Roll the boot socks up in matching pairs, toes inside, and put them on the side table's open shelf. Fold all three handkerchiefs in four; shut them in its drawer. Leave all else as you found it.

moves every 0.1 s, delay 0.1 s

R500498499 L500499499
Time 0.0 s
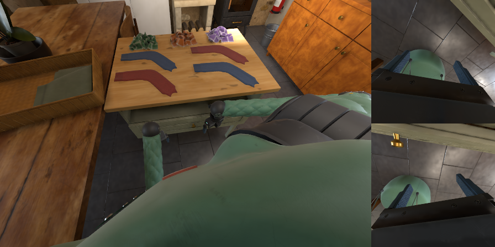C560 R545692349500600500587500550110e661599322 L459695319500600500587500550110e468682201 E470560

Le490502502
Le474504502
Le464505503
Le461504503
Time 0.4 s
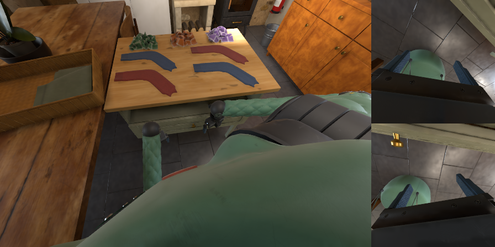C560 R545692349500600500587500550110e661599322 L459695319500600500587500550110e463683201 E470560

Le462502505
Le462501505
Le462500506
Le463499507
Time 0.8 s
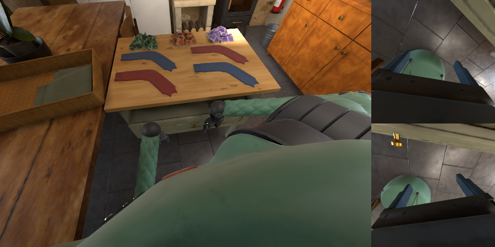C560 R546692349500600500587500550110e662599322 L459695319500600500587500550110e446684202 E470560

Le463498508
Le463497509
Le464496510
Le464495511
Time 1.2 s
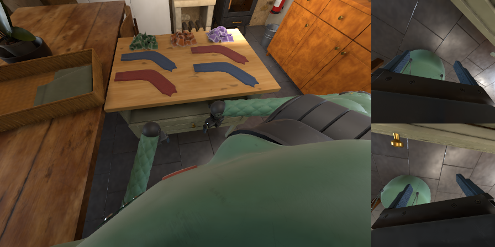C560 R546692349500600500587500550110e662599322 L459695319500600500587500550110e430683204 E470560

Le465494511
L499499500
hold
hold
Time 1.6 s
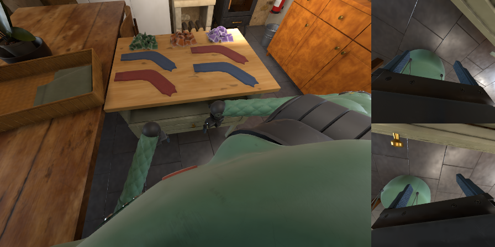C560 R545692349500600500587500550110e662599322 L460695319500600500587500550110e423682206 E470560

hold
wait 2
R500497499 L500497499
R500494499e500495500 L500494499e500495502
R500489499e500491500 L500489499e500490502
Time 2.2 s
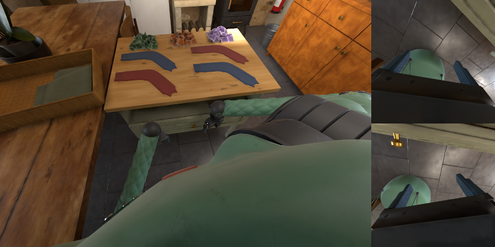C560 R546692348500600500587500550110e662598322 L460695319500600500587500550110e424682206 E470560

R500484499e499487500 L498485499e499485502
R499503499e500505500 L499503499500500500500e501504503
hold
hold
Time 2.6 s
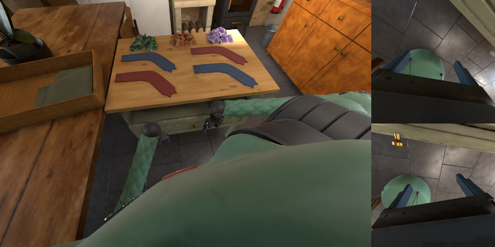C560 R545692348500600500587500550110e661599322 L460695319500600500587500550110e423682206 E470560

hold
hold
L500499500e507501501
Le514502499
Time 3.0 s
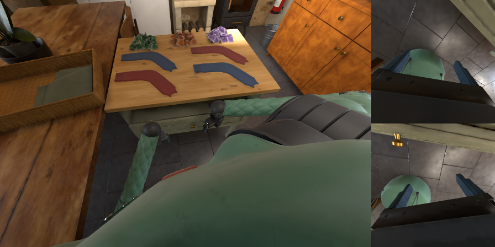C560 R546692348500600500587500550110e662598323 L460695319500600500587500550110e425682206 E470560

Le518503498
hold
L500498499
R500498499
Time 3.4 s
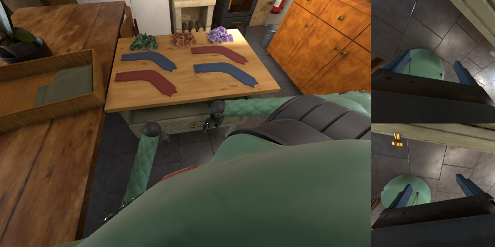C560 R546692348500600500587500550110e662598323 L460695319501600500587500550110e429683205 E470560

hold
hold
B500498497
B498491486
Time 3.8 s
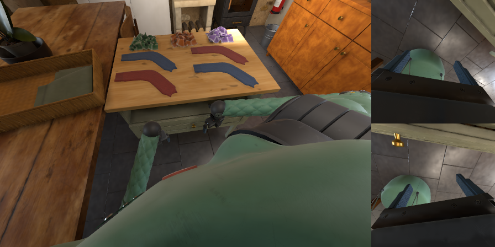C560 R546692348500600500587500550110e662598323 L460694319500600500587500550110e429683205 E470560

B495482470
B493473454
B491465442
B489461436
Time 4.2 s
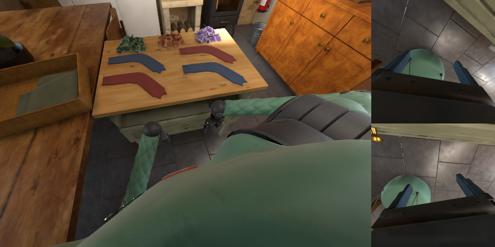C560 R547692348500600500587500550110e667597320 L461694319500600500587500550110e432683208 E470560

B488458431
B489460434
B491465441
B492470450
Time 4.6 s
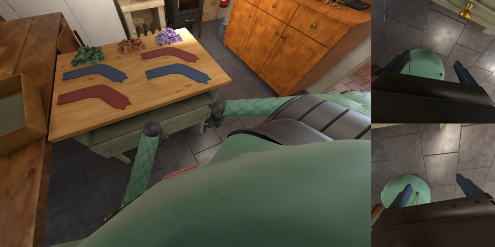C560 R545692348500600500587500550110e665598320 L460694319500600500587500550110e430683207 E470560

B494479466
B497490484
hold
hold
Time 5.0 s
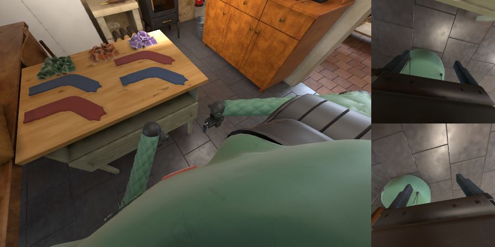C560 R544692348500600500587500550110e660598322 L459694319500600500587500550110e427683205 E470560

hold
hold
hold
hold
